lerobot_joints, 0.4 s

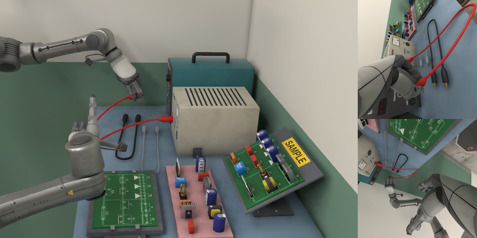R joints 16 13 -14 88 -82 80 -64, 516 19 225, 6 88 47, -26 47 -84, 104, tips 9 -10 133, 25 112 135, 7 113 135, -11 113 131. L joints 14 47 -4 98 58 -66 -60, 643 483 104, 37 30 -88, -47 87 10, 15, tips 16 -34 134, 26 -65 136, 7 -64 134, -11 -46 60. Torso joints 821. Base. Camera 604 -1140 723, 12 91 -40, 99 -11 4
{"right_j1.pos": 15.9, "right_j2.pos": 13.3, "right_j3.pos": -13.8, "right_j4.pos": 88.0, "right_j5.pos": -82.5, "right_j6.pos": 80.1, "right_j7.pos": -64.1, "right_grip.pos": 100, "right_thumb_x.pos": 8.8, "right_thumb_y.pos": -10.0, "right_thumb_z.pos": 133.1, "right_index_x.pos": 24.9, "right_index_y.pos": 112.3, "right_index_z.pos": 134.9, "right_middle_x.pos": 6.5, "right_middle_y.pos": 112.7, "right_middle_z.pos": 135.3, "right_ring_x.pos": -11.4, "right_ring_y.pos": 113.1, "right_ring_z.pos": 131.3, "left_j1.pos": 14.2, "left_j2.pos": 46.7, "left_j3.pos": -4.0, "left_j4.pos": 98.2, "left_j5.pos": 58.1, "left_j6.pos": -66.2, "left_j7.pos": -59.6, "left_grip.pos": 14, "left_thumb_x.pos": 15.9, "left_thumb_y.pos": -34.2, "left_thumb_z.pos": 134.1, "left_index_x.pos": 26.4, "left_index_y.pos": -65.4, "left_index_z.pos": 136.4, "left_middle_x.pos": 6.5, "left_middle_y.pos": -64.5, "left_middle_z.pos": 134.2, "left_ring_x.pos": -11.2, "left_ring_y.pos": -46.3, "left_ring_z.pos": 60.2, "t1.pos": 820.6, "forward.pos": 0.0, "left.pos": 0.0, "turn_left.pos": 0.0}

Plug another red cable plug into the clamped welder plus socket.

{"right_j1.pos": 15.9, "right_j2.pos": 13.3, "right_j3.pos": -13.8, "right_j4.pos": 88.1, "right_j5.pos": -82.5, "right_j6.pos": 80.1, "right_j7.pos": -64.1, "right_grip.pos": 100, "right_thumb_x.pos": 8.8, "right_thumb_y.pos": -9.9, "right_thumb_z.pos": 133.1, "right_index_x.pos": 24.9, "right_index_y.pos": 112.2, "right_index_z.pos": 134.9, "right_middle_x.pos": 6.5, "right_middle_y.pos": 112.7, "right_middle_z.pos": 135.4, "right_ring_x.pos": -11.4, "right_ring_y.pos": 113.0, "right_ring_z.pos": 131.4, "left_j1.pos": 28.6, "left_j2.pos": 47.0, "left_j3.pos": -12.2, "left_j4.pos": 77.2, "left_j5.pos": 73.8, "left_j6.pos": -69.9, "left_j7.pos": -90.0, "left_grip.pos": 0, "left_thumb_x.pos": 16.9, "left_thumb_y.pos": -55.2, "left_thumb_z.pos": 126.9, "left_index_x.pos": 23.5, "left_index_y.pos": -51.2, "left_index_z.pos": 131.0, "left_middle_x.pos": 6.3, "left_middle_y.pos": -57.3, "left_middle_z.pos": 130.9, "left_ring_x.pos": -11.1, "left_ring_y.pos": -46.1, "left_ring_z.pos": 59.9, "t1.pos": 820.5, "forward.pos": -0.1, "left.pos": 0.0, "turn_left.pos": 0.0}
